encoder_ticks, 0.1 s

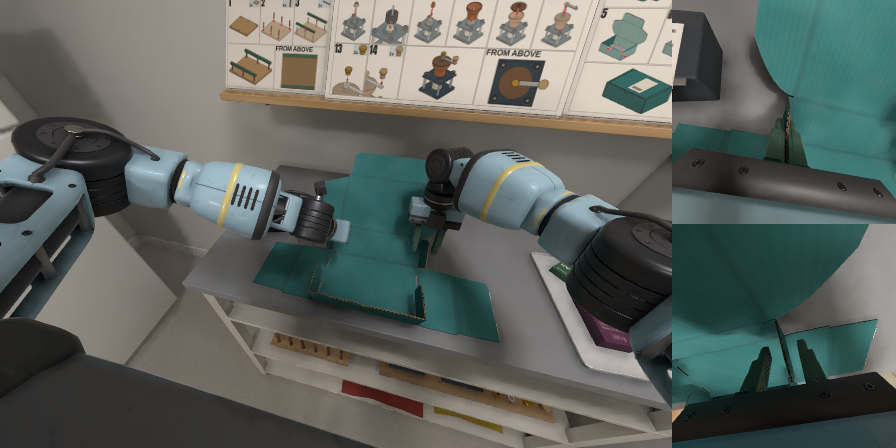R joints 108 6 -97 42 100 -93 36, 599 -101 67, -23 0 -97, -1 -100 0, 37. L joints 119 29 -118 104 46 -59 94, 593 134 66, 63 -1 -78, -1 -100 0, 2. Torso joints 448. Base. Head 14 44. Camera 169 20 517, 70 17 -69, 24 -97 0
3273,2113,949,2521,3191,988,2459,37,3402,2383,701,3233,2575,1372,3114,2,448,0,0,2048,2206,2544

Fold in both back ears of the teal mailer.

3273,2111,948,2520,3189,989,2459,0,3399,2382,700,3232,2567,1371,3118,0,448,0,0,2048,2204,2544
